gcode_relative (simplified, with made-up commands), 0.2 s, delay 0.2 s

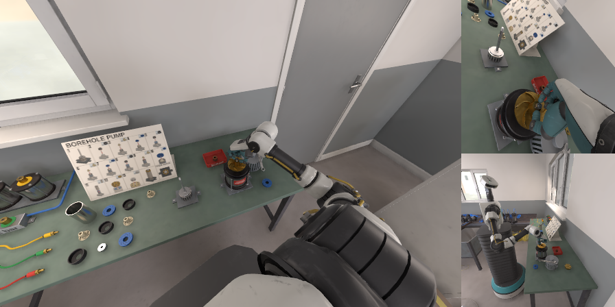R 441 -361 169, -1 -1 -100, 91 42 -1, 9, tips 18 30 106, 17 65 108, 7 43 73, -9 40 63, -22 39 58. Base. Head -35 45. Camera 61 -53 716, 57 -40 -71, -57 -82 0

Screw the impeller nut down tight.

G91 G1 X0.4 Y0.6 Z-0.7 A-0.1 B0.0 C21.0 S5.3
M100 (thumb) 0.0 2.5 0.0
M100 (index) -0.1 1.5 0.0
M100 (ring) -0.5 0.0 1.0
